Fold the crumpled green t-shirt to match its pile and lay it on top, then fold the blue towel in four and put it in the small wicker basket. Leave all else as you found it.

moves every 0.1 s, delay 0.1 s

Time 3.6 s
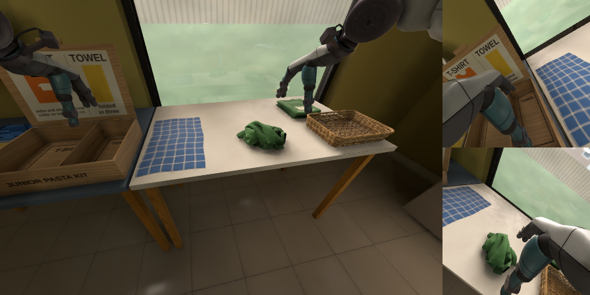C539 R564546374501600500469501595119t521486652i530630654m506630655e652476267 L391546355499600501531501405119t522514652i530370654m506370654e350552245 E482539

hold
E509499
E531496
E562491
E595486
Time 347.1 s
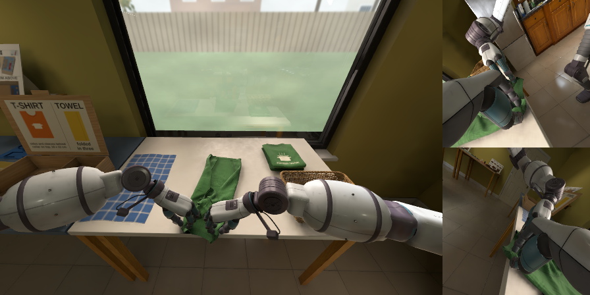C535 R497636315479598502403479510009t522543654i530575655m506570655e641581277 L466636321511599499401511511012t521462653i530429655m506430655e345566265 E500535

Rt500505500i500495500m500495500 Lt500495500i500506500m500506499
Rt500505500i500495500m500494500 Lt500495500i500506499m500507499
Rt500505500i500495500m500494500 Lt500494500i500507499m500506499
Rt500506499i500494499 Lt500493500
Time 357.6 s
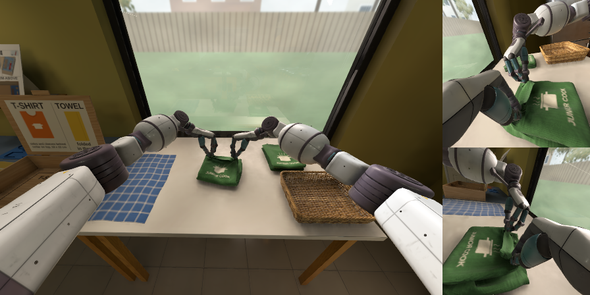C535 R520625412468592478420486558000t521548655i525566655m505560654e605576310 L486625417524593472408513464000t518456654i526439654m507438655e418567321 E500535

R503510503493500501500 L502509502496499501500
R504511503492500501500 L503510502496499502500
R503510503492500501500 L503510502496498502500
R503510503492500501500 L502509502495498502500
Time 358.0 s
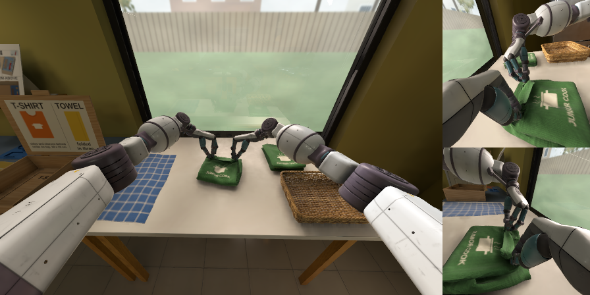C535 R521630413466589468420491559000t521548655i525566655m505560654e599577312 L487628418523592467408509462000t518456654i526439654m507438655e425567322 E500535

R503510503493500501500 L501510501496499502500
R503508503494500500500 L502508501497499501500
R502506502496500500500 L502506501497499501500
R500503501498500500500
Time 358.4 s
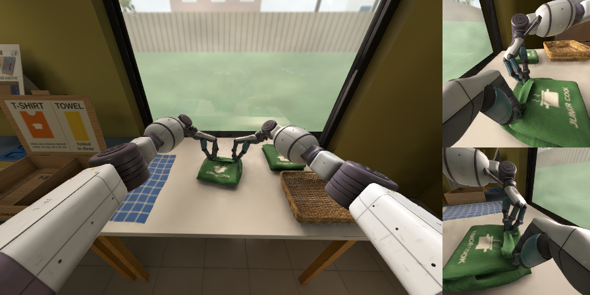C535 R522633413465584460420495560000t521548655i525566655m505560654e591577315 L487632418522590462409505459000t518456654i526439654m507438655e434567324 E500535

hold
hold
hold
hold
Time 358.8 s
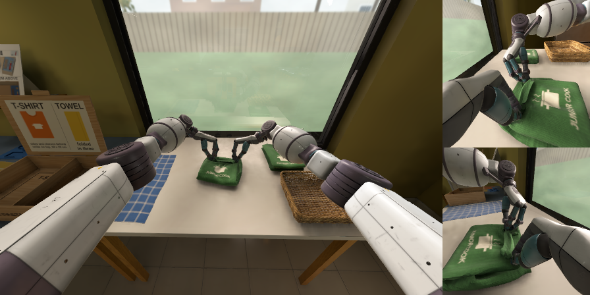C535 R522633414464584459420496560000t521548655i525566655m505560654e591577315 L488632418522590461409504459000t518456654i526439654m507438655e435567324 E500535

R501501500
hold
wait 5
Rt503527489i504483493m502496496 Lt505475491i503514494m499506496
Rt501508496i504499498m501509500 Lt504491496i503497500m499493499
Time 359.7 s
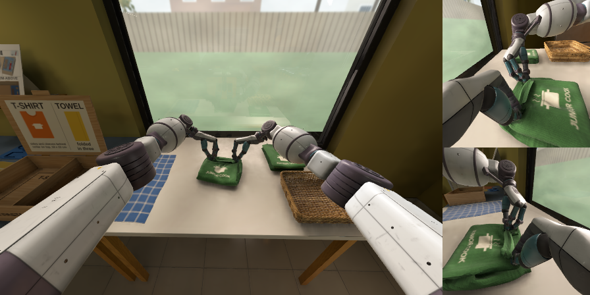C535 R522633414465584459420496560000t521548655i525566655m505560654e591577315 L488632418522590461409504459000t518456654i526439654m507438655e435567324 E500535

Rt500487499i503514501m500524503 Lt503509499i502481501m499482500
Rt499483500i501518500m500518501 L500501500t501515500i499477501m500476502
Rt499478500i501517499m500513499 L500501500t501519501i500477500m500481500
Rt499489500m500508499 Lt500510500i500488499m500491499
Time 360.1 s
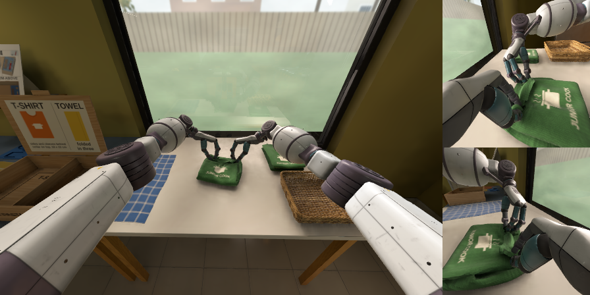C535 R522634413465584459420496560016t522541654i529577656m505578656e591577315 L488632418522590461409504459017t522461653i529425655m506422655e435567324 E500535

Rt500496499i500503499 Lt500503500i500496500
Rm500504500 Lm500501500
Li500501500
hold
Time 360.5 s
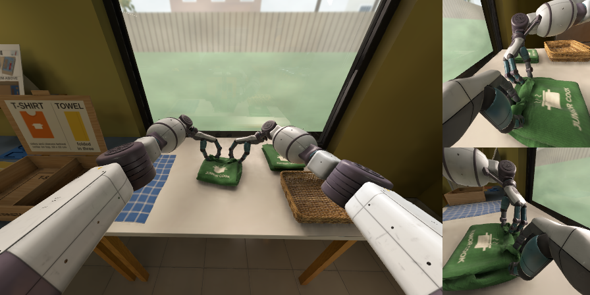C535 R522634413465584459420496560035t522530653i530586654m506586654e591577315 L488632418522590461409504459035t521470653i530414654m506414655e435567324 E500535

hold
R500499500 L500499500
R501495502502500500500 L499496502502500500500
R502490503506500499500e513494498 L498491503505500499500
R503485503510500498500 L496485503507500499500e463496494
R504481502512499498500 L494482502509500499500e458495493
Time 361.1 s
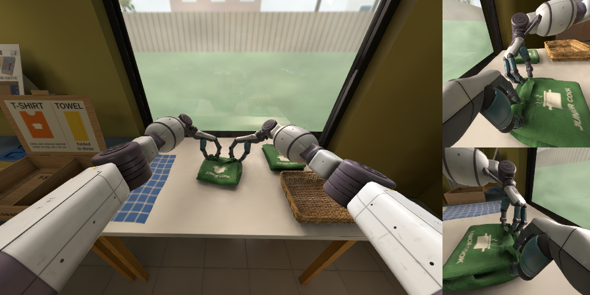C535 R523631414466587464420493560035t522530653i530586654m506586654e596575314 L487630419522591465409507460035t521470653i530414654m506414655e426566323 E500535

R505481500513499498500 L492482500511500499500e455496491
R505483498514498497500 L491484498511500499500
R505485495515497496500 L490485498511501500500
R506487494514497496500 L489487498511501500500
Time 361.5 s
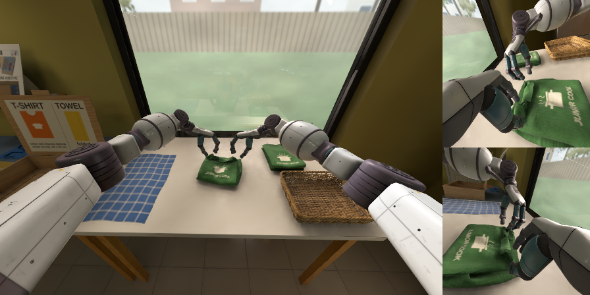C535 R525623415471594481418485555035t522530653i530586654m506586654e608573309 L484623420522595480409513462035t521470653i530414654m506414655e409564319 E500535

R506491495511498497500 L490490499509500499500
R504494497508499499500 L491493499506500499500
R501497498504499500500 L495498500503500500500
R500500500501500500500 L498500500
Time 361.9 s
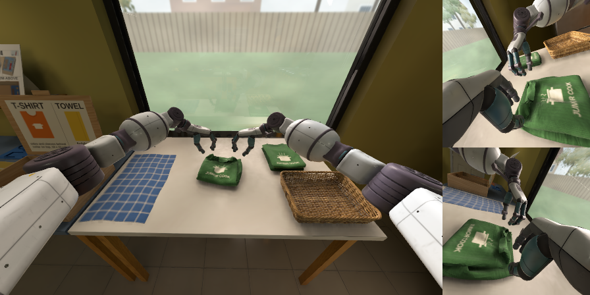C535 R527620414475597496416480551035t522530653i530586654m506586654e614573306 L479619420522597492408518464035t521470653i530414654m506414655e400564316 E500535

L501501500
R501500500
R500499499t500501500m500498500 L501500500t500499500
R496500497503500501500t500500501i500501500m501500500 L504501498502501498500t500497500i500501500m500501500
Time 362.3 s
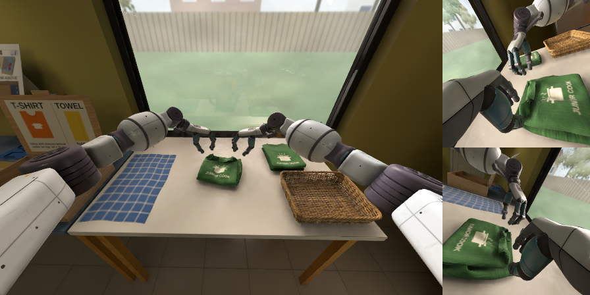C535 R527620414475597496416480551035t522530653i530586654m506586654e614573305 L479619420522597492408517464035t521470653i530414654m506414655e400564316 E500535

R491502495506499503500t500506500i500498500m500498500 L508503496505502496500t500499500m500501500
R487505492508499504500t500501500i500500501e510511489 L511505495508503493500m499500500
R484506490510499506500t500501499m499500500e511514487 L513505494509504491500m500499500
R485506490512499507500t500507498i500497499m500498499 L512508493510505490500
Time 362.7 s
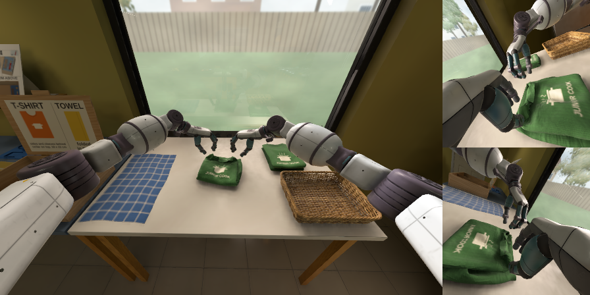C535 R524621412472596503416474548031t522534653i530585654m506584654e617575303 L483620419527596498409525468033t521469653i530415654m506415654e398568314 E500535

R489508491512499506500t500500501i500497500m500499500 L510508494510504490500
R492509494509499505500t500499501i500498500 L507510496507503493500e497518492
R494510496505499504500 L504510498504503495500e501512496
R496511498502498502500 L503511499503503497500e504509499
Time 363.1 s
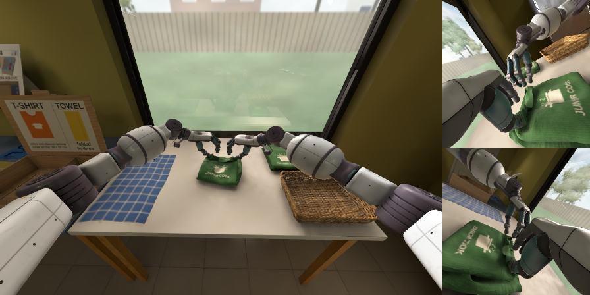C535 R518624409463591518419459541029t521534653i530583655m506583654e620585296 L488623417540591509411541479034t521469653i530415654m506414655e396578309 E500535

R497513499501498501500 L503512499501502498500
R498510500501498501500 L502509499500502499500
R499509499 L501507499
R500504500 L500503500
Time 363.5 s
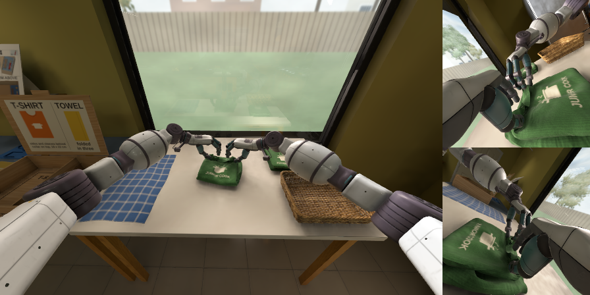C535 R516628408461590519418457538029t521533653i530583655m506583654e619588295 L489627416543590509412544482034t521469653i530415654m506414655e398580309 E500535

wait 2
L500500500
hold
Rt500502500i500498500m500499500 Lt500499500i500501500m500502500
Rt500505500i500494500m500495500 Lt500495500i500504500m500505500
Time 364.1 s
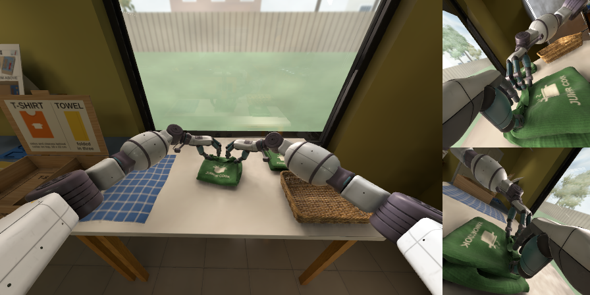C535 R516629408461590519418456538029t521533653i530583655m506583654e618588295 L489628416543590509412544482034t521469653i530415654m506414655e398581309 E500535

Rt500505500 L500501500m500505500
Rt500505500i500494500m500495500 Lt500496500i500504500m500505500
Rt500505500i500494500m500495500 Lt500496500i500504500m500505500
Rt500505500i500494500m500495500 Li500504500m500505500
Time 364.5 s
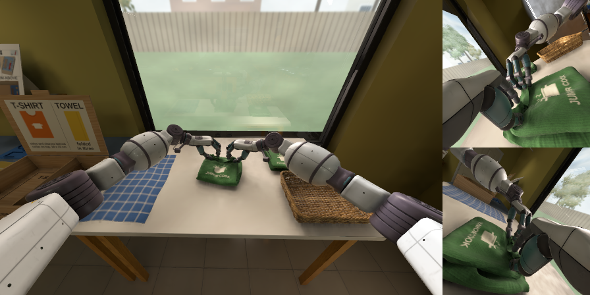C535 R516629409461590519418456538016t522539653i530576655m506577654e618588295 L489628416543590509412543482023t522464653i529420654m506421655e398581309 E500535

Rt500505500i500494500m500495500 Lt500496500i500504500m500505500
Rt500505500i500494500m500495500 Lt500496500i500504500m500505500
Rt500505500i500494500m500495500 Lt500496500i500504500m500505500
Rt500505500i500493500m500495500 Lt500496500i500504500m500505500
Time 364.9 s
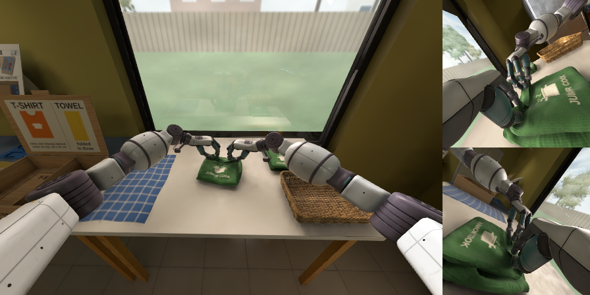C535 R516629409461590519418456538004t522545654i530568655m506571654e618588295 L489628416543590509412543482013t522459653i529425654m506427655e398581309 E500535

Rt499505500i500493499m500495500 Lt500496500i500505500m500505500
Rt499506500i500493499m500495500 Lt500496500i500505500m500505500
Rm500494499 Lt500496500i500505500m500506500
Rt500503499i500496499m500494500 Lt499496500i500505500m500506500
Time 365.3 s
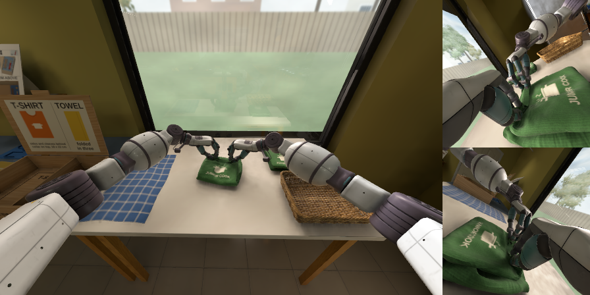C535 R516629409461590519418456538000t521546655i530565656m505566655e618588295 L489628416543590509412543482002t522455653i529431655m506433655e398581309 E500535

Rt501511497i500492498m501497499 Lt499496500i500505500m500506500
Rt502522493i499487495m501495497 Lt500495500i500506500
Rt503531489i499481492m501492495 Lt500493499i500507499
Rt503533487i498479491m501490494 Lt500492498i500506498m500504498
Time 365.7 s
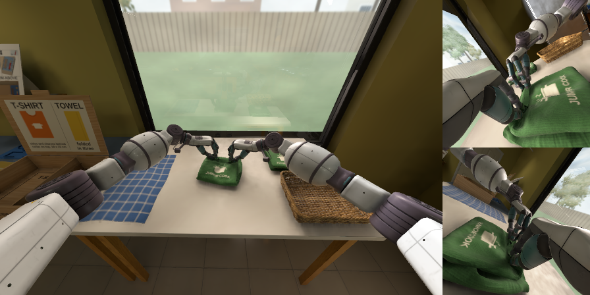C535 R516629409461590519418456538000t522547655i531564655m506566655e618588295 L489628416543590509412543482000t521455655i530434656m506437656e398581309 E500535

Lt501480493i500513495m500507496
Lt503471489i499518492m501511494
Ri493483492 L500500501t503469488i499520492
R500501500
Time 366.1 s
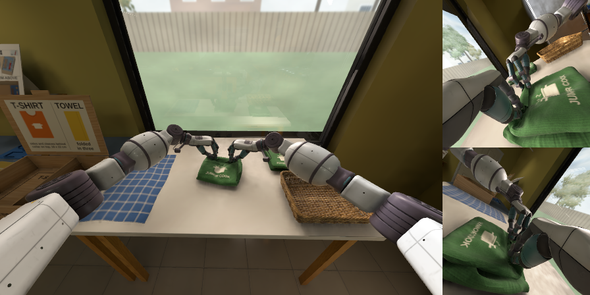C535 R516629409461590519418456538000t521551654i535562655m506564654e618588295 L489628416543590509412543482000t520453654i531436655m506437656e398581309 E500535

R500501501
Ri496481491 Lm501511494
L501501501i495511494
R500501501
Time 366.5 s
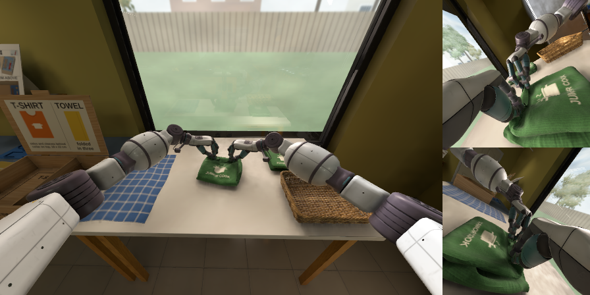C535 R516629409461590519418456538000t519551653i529564655m506565654e618589296 L489628417543590509412543482000t520449653i532441654m505437655e399581309 E500535

hold
Ri500479491 L500501500i501516493
L500501501
hold
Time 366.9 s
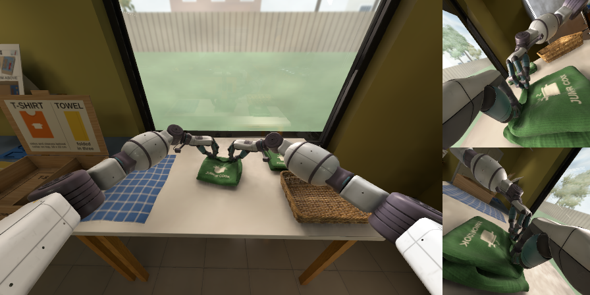C535 R516630409461590519418456538000t520551654i530564655m506565654e618589296 L489629417543590509412543482000t517450653i526440654m505436656e399581309 E500535

hold
hold
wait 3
R500499503498500500500 L500499502499499500500
R501497507496501500500 L500499504498499501500
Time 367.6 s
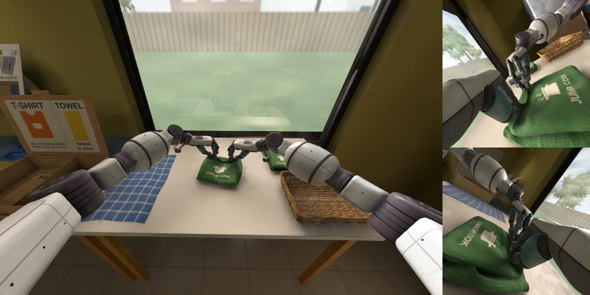C535 R516630409461590518418457538000t521551654i532563655m506565654e618589296 L489629417543590509412543482000t517450653i526440654m505436656e399581310 E500535

R502495511494501500500 L500499507496498502500
R502495513493501500500 L500499510495496502500
R502497513492502499500 L500499510495496503500
R503499513491502499500e488487514 L499500510495496503500
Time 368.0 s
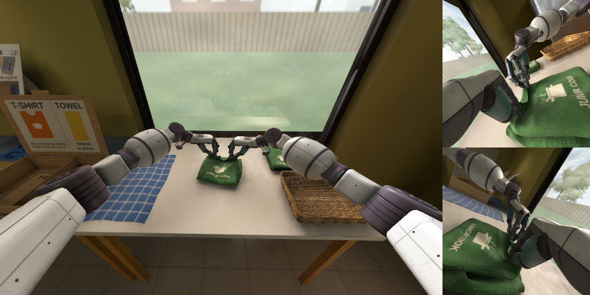C535 R517628413461591510419460543000t521551654i532563655m506565654e614586300 L489628420540591505412540476000t517450653i526440654m505436656e402579312 E500535

R503500513492502499500 L499500509496497503500
R503502513492503499500 L499502508495497503500
R502506512492504498500 L500503509495496503500
R503507512492504498500 L501504509496496503500
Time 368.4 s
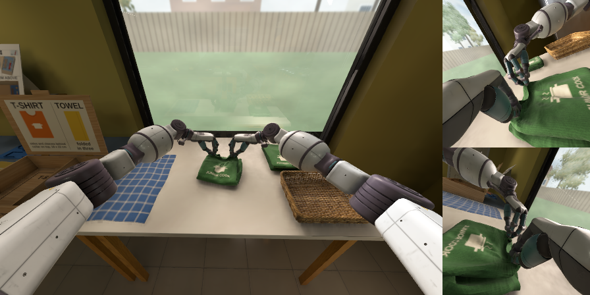C535 R519629419463593499421469552000t521551654i532563655m506565654e606581307 L489629424536593499411533468000t517450653i526440654m505436656e409575316 E500535

R502507509494503499500 L500505506497497503500
R502505507496502499500 L499504504497498502500
R501503503498501499500
R500501501
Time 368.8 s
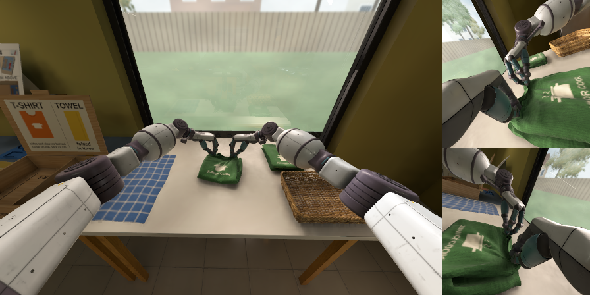C535 R519631422464593493422473556000t521551654i532563655m506565654e602580309 L489631426533594496412530464000t517450653i526440654m505436656e412574317 E500535

hold
hold
hold
R501501501 L500502501
R502502501 L501503501
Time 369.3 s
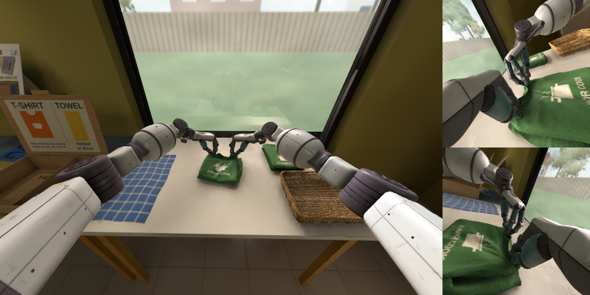C535 R520631422464593494422474556000t521551654i532563655m506565654e602580309 L488631426533594496412530464000t517450653i526440654m505436656e412574317 E500535

R504504501 L501504502
R505505502 L501504502
R505505502 L501504502
R505505502 L501505502
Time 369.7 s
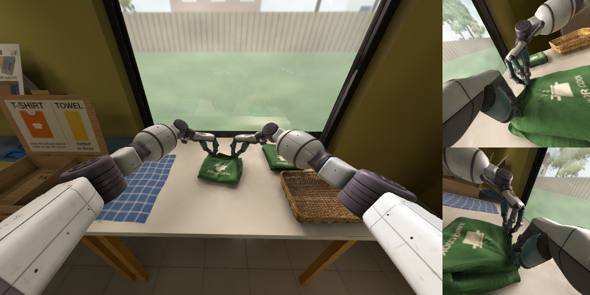C535 R521633422464593493422473556000t521551654i532563655m506565654e601581309 L489632427533594496412530464000t517450653i526440654m505436656e414574318 E500535

R504504502 L501504502
R503503502 L501503502
R502502501 L500502501
hold
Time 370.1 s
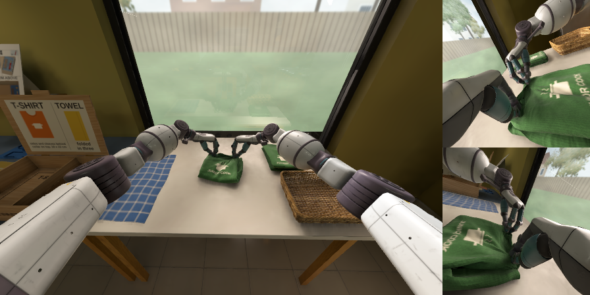C535 R523634423464593493422473556000t521551654i532563655m506565654e601581310 L489633428533594496412530464000t517450653i526440654m505436656e416575318 E500535

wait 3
Rt503524490i497483493m500493496 Lt507478491i502513494m501510494
Rt502507496i498497498m500503499 Lt505494497i503499499m501498497
Rt501488500i498513500m500512500 Lt504513501i503484501m501488500
Rt500481500i497519500m500512500 Lt505515501i502483501m501484499
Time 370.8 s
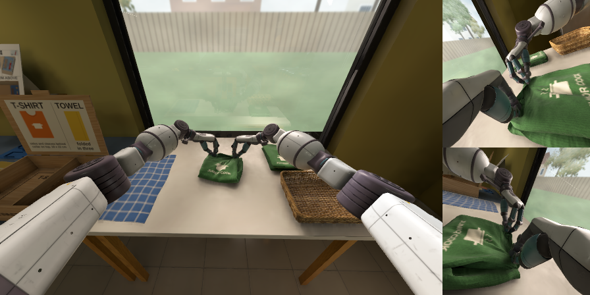C535 R523634423464593494422473556000t520551653i533564655m506566654e601581309 L489633428533594496412530464000t518449652i528438654m505433655e416575318 E500535

Rt502479500i498520499m500517500 Lt504521501i501478501m501485499
Rt500483499i498512499m500511500 Lt502519500i501488500m500490499
Rt500487500i499504500m500506501 L500502500t501517501m500496500
Lt500514501i500499500
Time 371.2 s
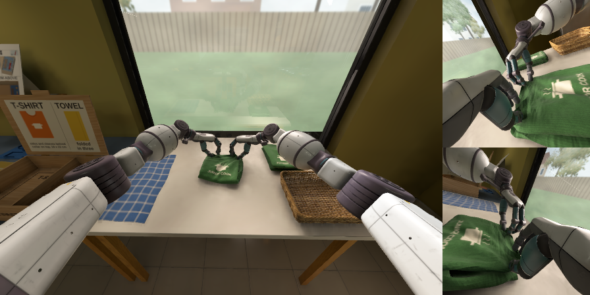C535 R523634423464593494422473556032t522532652i530584654m506584654e601581310 L489633428533594496412530464027t523465652i530417654m506417654e416575318 E500535

Rt499498501i500501500m500501500
Rt500508500i500498499m500499499 Lt498502501
Rt500515498i500494498m500497499 Lt498493500i500504499m500502499
Rt501520495i500489497m500495498 Lt499486498i500508498m500504498
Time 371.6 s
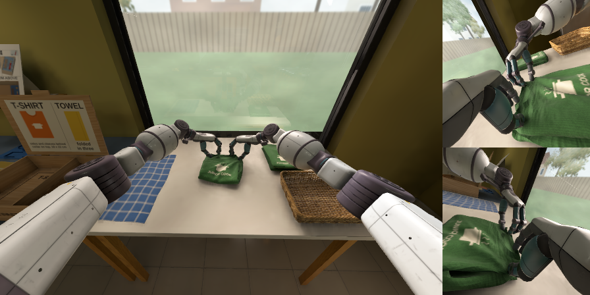C535 R523634423464593494422474556033t522531653i529584654m506584654e601581310 L489633428533594496412530464031t524468652i530416654m506416654e416575319 E500535

Rt501516496 Lt500483496i500511497m500506498
Rt500507499i500496500 Lt500489498i500507499
Rt499498502i500502501m500499501 Lt500498500i500502500m500502500
Rt499493503 L500501500t499505502i500498501m500500501
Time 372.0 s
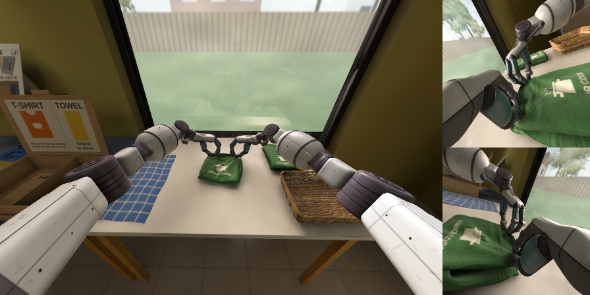C535 R523634423464593493422474556007t523550649i529574652m506580652e601581309 L489634428533594496412529464007t523451649i530426652m506422652e416575318 E500535

Ri500503501 L500501500t499506502i500497501
Rt499495502 Lt499506502i500497501m500500501
Rt499496501i500502501 Lt499506502i500497501
Rm500500501 Lt499506502
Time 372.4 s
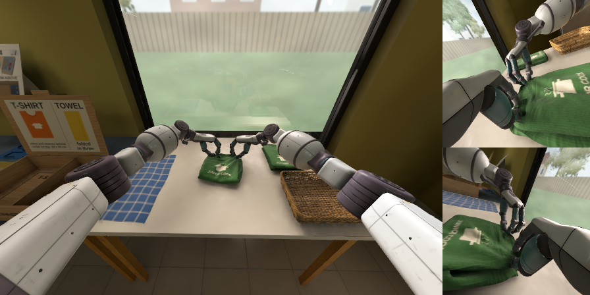C535 R523634423464593494422474556015t522543652i529578653m506579653e601581309 L489634428533594496412530464012t522455651i530423653m506422654e416575318 E500535

Rt500497501 Lt499506502
Ri500501501 Li500499501
hold
R500498500501500500500t500496500i500503500m500502500 L499500500t499507502i500497501m500497501
R501495500502499500500t500487501i500511501m500511501 L499496500502501499500t499516502i500489501m500488501
R503490499504499501500t500479500i500518500m500519500 L498491500503501498500t499524501i500481500m500484500e491497498
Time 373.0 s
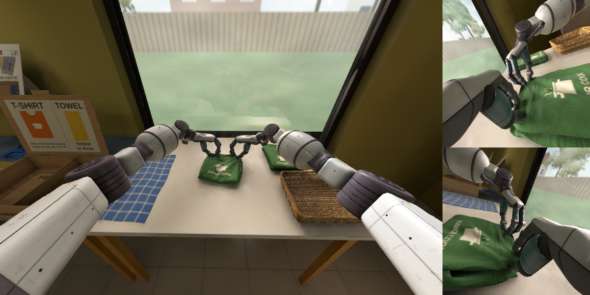C535 R523634423464593494422473556020t521539653i529580655m506580654e601581309 L489633428533594496412530464016t522458652i530421655m506421654e416575318 E500535

R503486499506499501500t500479500i500518500m500519500 L496488499504501498500t500523501i500482500m500485500e487496498
R503486498508498501500 L495486499505502497500t500520500m500487500
R502487498508497502500t500494500m500505500 L496487498505503496500
R502490496508496502500 L495490498505504496500t500503500
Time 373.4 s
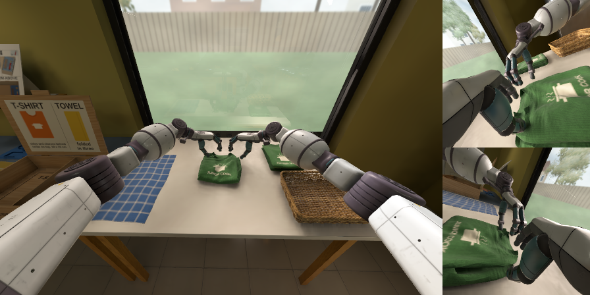C535 R524629423463593501421468552062t521517653i529599655m506600655e605581307 L488629428536593501412534467060t521483654i530401655m506404654e411574317 E500535

R501491492509495502500e512505491 L495491495505506496500t500498500m500499500
R501492488509494503500e515506488 L493493492505507496500
R502493484509494503500 L492492490506506495500
R501495483508494502500 L493494489505505496500
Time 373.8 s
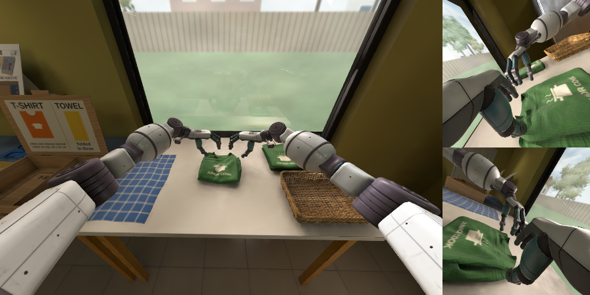C535 R524624419459590512419458540065t521515653i529601655m506601655e613585301 L485624425542590506412543479065t521485653i530400655m506399655e406577314 E500535

R501496487506495502500 L494496491503504497500
R500499492503497501500 L497499494501503498500
R500501497501499501500 L499501498
hold
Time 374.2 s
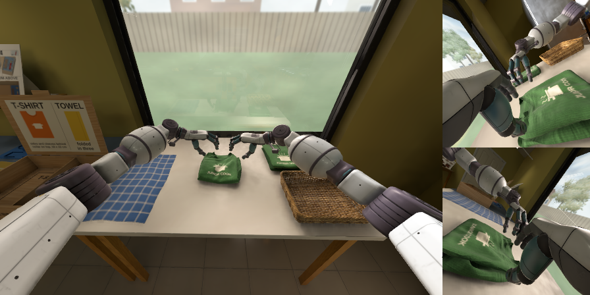C535 R524623415457588517417453531065t521515653i529601655m506601655e616587298 L483622422546588508413547486065t521485653i530400655m506399655e403578312 E500535

L500500500500500500500
hold
hold
hold
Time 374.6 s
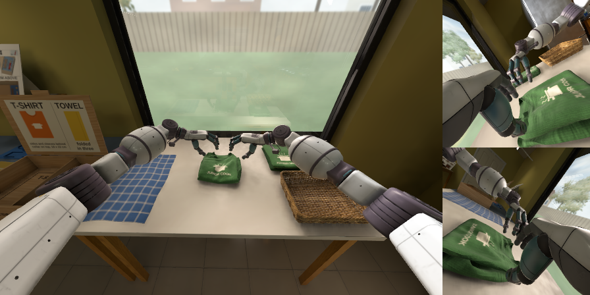C535 R524623415456588517418453531065t521515653i529601655m506601655e615587298 L483622422546588508413547486065t521485653i530400655m506399655e403578312 E500535

hold
hold
L500499500
hold
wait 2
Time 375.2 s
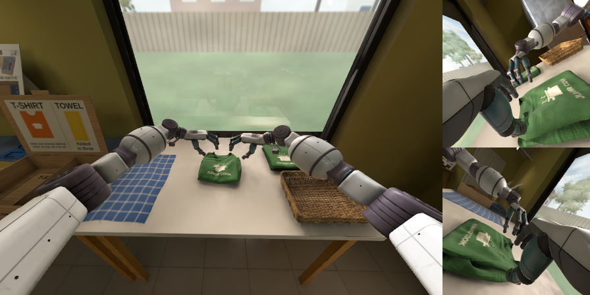C535 R524623414456588517418453531065t521515653i529601655m506601655e615587298 L483622422546588508413547486065t521485653i530400655m506399655e403578312 E500535

R500501502 L497501501
R499502503 L494503501
R498504505500501500500 L491505501500501500500
R498506506 L490506501
R498507505 L491506501500501500500
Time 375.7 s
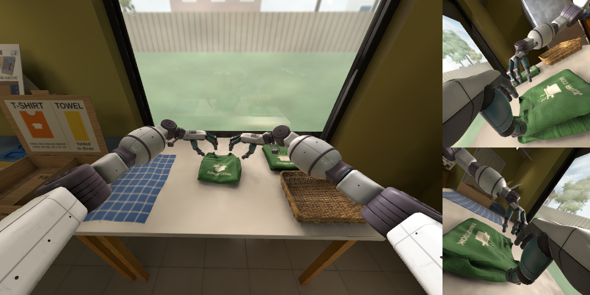C535 R524624416456588517418453532065t521515653i529601655m506601655e614587299 L481623422546588507413547486065t521485653i530400655m506399655e403578312 E500535

R499507504500501500500 L493507501
R500507503 L496508500
R500508502 L498508500500501500500
R499509501 L499509500
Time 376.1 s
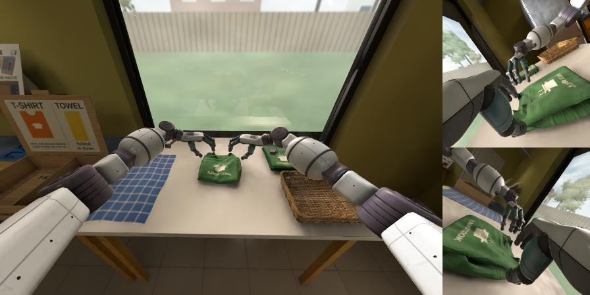C535 R524627418456588517418453533065t521515653i529601655m506601655e612589300 L478627423547588507413547487065t521485653i530400655m506399655e405580313 E500535

R499510501 L500510500e502500500
R499508501 L500509500
R499506501 L500505500
R500503500 L500503500
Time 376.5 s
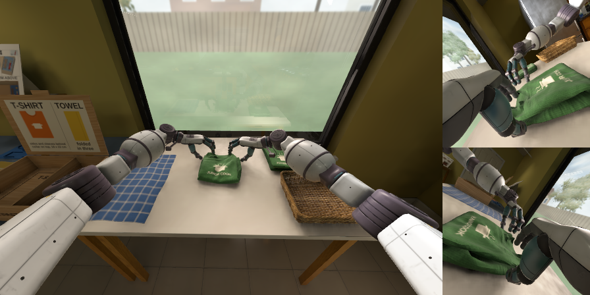C535 R523631418456588517418453533065t521515653i529601655m506601655e610591300 L478630423547588507413547487065t521485653i530400655m506399655e406580313 E500535

hold
L500500500
hold
Rt500504500i500498500m500498500 Lt500498500i500502500m500502500
R499501500500500499500t500507500i500495500m500495500 L500501500500500501500t500495500i500505500m500505500
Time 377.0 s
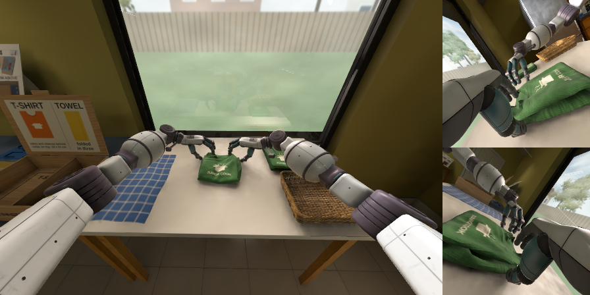C535 R523631418456588517418453533065t521515653i529601655m506601655e610591300 L478631423547588507413547487065t521485653i530400655m506399655e406580313 E500535

R498502500500500498500m500495500 L501502500500500502500m500505500
R498501500499500498500t500505500i500495500m500495500 L502501500500500502500t500495500i500506500m500505500
R498501500499500498500t500504500i500495500m500495500 L502501500500500502500t500496500i500506500m500505500
R498501500i500495500m500495500 L501501500t500496500i500506500m500505500
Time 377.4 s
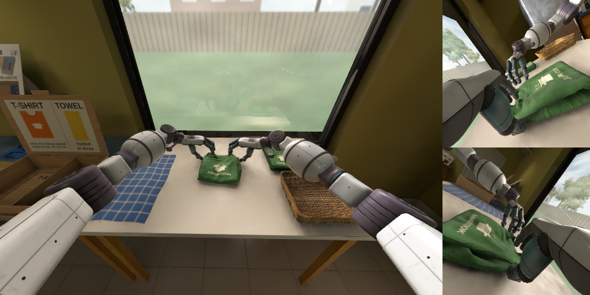C535 R523632418458589516417455533052t522522653i529595655m506595655e610590300 L478631423544589507412545487054t522480653i530406655m506405655e406580313 E500535

R498502500499500498500t500503500i500495500m500495500 L501501500499500502500t500496500i500507500m500505500
R498502500t500504500i500495500m500495500e500494503 L501502500t500496500i500507500m500505500
R498501500500500498500t500504500i500495500m500495500 L501501500500500502500t500496500i500507500m500505500
R499502500500500498500t500504500i500495500m500495500 L500502500500500502500t500495500i500507500m500505500
